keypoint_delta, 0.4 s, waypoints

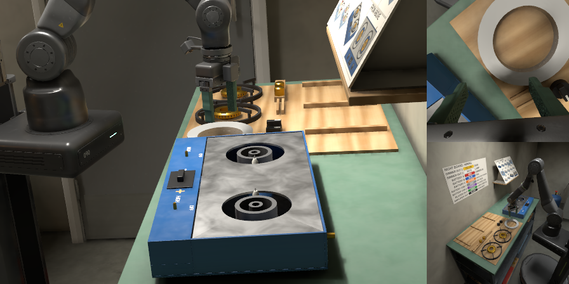R -23 488 1555, -1 100 -1, 58 1 82, 80. Base. Camera 1416, -3 34 94, 100 8 0

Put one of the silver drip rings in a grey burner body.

R491536563500502505507500500 B500500500
